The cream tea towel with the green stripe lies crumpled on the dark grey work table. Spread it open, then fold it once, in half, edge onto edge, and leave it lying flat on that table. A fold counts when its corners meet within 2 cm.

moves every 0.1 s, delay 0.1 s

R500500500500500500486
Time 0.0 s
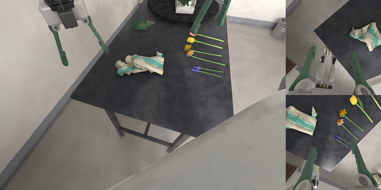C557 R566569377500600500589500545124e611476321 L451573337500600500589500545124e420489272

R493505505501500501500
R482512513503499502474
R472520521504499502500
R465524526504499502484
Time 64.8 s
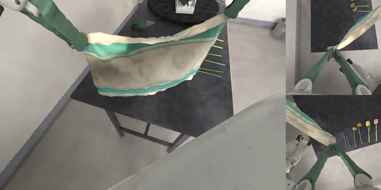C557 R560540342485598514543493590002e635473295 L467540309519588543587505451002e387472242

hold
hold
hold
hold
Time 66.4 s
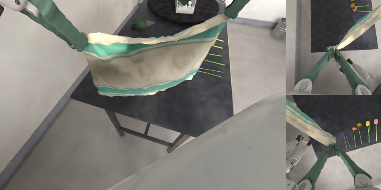C557 R560540342485598514543493590002e635473295 L467540309519588543587505451002e387472242

hold
hold
hold
hold
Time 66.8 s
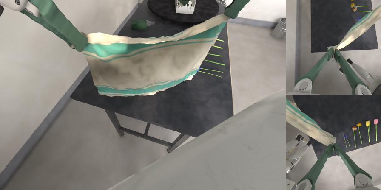C557 R560540342485598514543493590002e635473295 L467540309519588543587505451002e387472242

hold
hold
hold
hold
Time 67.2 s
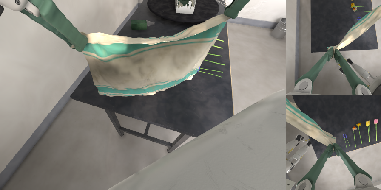C557 R560540342485598514543493590002e635473295 L467540309519588543587505451002e387472242

R499507508e497497500 L497507507501499500500
R497515516501500500500e493493501 L493515515
R494520523501500499500e488489502 L489520522502500500500
R493521528e485491508 L487521526503500499500
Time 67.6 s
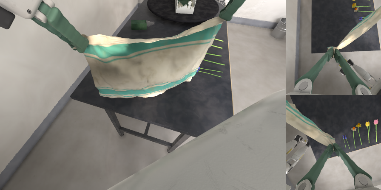C557 R558545348486598515543493590002e631470296 L464545314518588544587506451002e386476245

R490520534502501499500 L485521532503499499500
R487519540503501499500e479500526 L484518539504499499500
R485519545503500499500e475502531 L485518544504499499500
R484520546503500499500e472502530 L484519546504499499500
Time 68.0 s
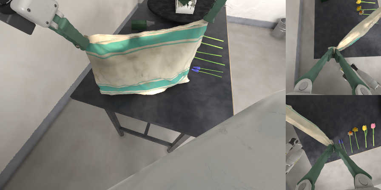C557 R553554364488598516543490590002e621469306 L458553330519586548588507453002e384484250

R484521544503500499500e472503527 L485521544504499500500
R485522539503500499500 L486522540504499500500
R487524536503501499500 L487523536504499499500
R488526536503501499500 L488525535504499499500
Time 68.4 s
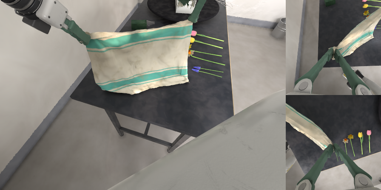C557 R548562379490598519543487589002e612469315 L452561345519584551588508454002e384490255

R487530537503500499500e479520530 L488530536504499499500e500523513
R486533537e480526531 L487533537504499500500e502523513
R488535536502500499500e480528530 L487534536504500500500e502526513
R488534534503500499500e482531528 L489534534504500499500e503527513
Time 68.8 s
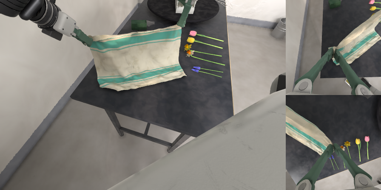C557 R542577396492597521543484589002e599479330 L446576362519581556589510455002e385504262

R488533531e482528524 L490533531504499499500
R490534528502501500500e481528522 L490533528
R491532527502500499500e484528519 L491531526503499500500
R492530524502500499500e482526517 L492530524
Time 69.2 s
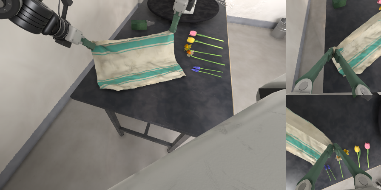C557 R538589407494597523543482588002e593488338 L442588374520579558589510456002e387512266

R493523519 L493523519502500499500
R495515513 L495515513502500499500
R498507506501500500500e498509504 L498507506
hold
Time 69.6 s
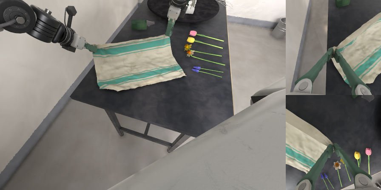C557 R535598415494597525543480588002e586498343 L440598381520577561589511456002e390520270

hold
hold
hold
hold
